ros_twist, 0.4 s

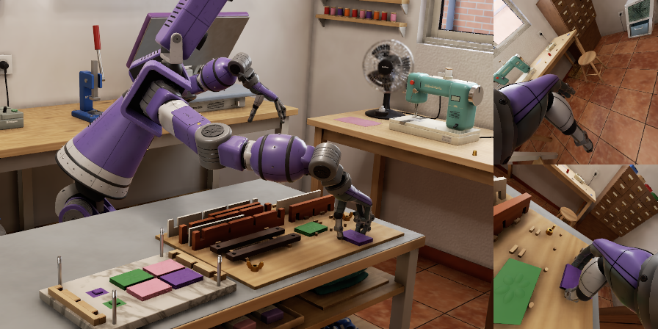R 557 -566 24, 2 -4 -100, 90 43 0, 49, tips 15 14 124, 24 76 125, 6 79 125, -10 40 64. L 455 302 121, 0 0 -100, -100 0 0, 96, tips 15 12 123, 21 -106 124, 4 -106 125, -13 -107 122. Base. Camera 88 -2191 654, 12 96 -27, 99 -11 4

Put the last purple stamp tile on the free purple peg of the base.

right_twist: {linear: {x: -0.001, y: -0.002, z: 0.039}, angular: {x: 0.00, y: 0.00, z: 0.00}}
right_gripper: {position: 0.034}
right_thumb: {thumb_x: 0.000, thumb_y: 0.002, thumb_z: 0.000}
right_index: {index_x: -0.001, index_y: -0.005, index_z: -0.001}
right_middle: {middle_x: -0.001, middle_y: -0.004, middle_z: -0.001}
right_ring: {ring_x: 0.000, ring_y: 0.000, ring_z: -0.010}
left_twist: {linear: {x: 0.000, y: 0.000, z: 0.000}, angular: {x: 0.00, y: 0.00, z: 0.00}}
left_gripper: {position: 0.096}
left_thumb: {thumb_x: 0.000, thumb_y: 0.000, thumb_z: 0.000}
left_index: {index_x: 0.000, index_y: 0.000, index_z: 0.000}
left_middle: {middle_x: 0.000, middle_y: 0.000, middle_z: 0.000}
left_ring: {ring_x: 0.000, ring_y: 0.000, ring_z: 0.000}
cmd_vel: {linear: {x: 0.000, y: 0.000}, angular: {z: 0.000}}
